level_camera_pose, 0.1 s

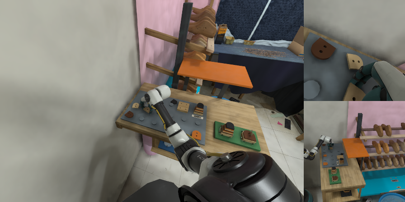R -34 598 545, 0 100 0, -74 0 67, 48, tips 15 14 124, 24 77 126, 7 77 126, -10 40 60, -21 39 54. Base. Head -31 44. Camera 624, 0 69 72, 100 0 0
R491650386500600500426500567048t500500500i500500500m500500500r500500500l500500500 B500500500 E500500

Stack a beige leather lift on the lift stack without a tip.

R492648386500600500426500567033t501512499i499494499m500494498r500501498l500501499
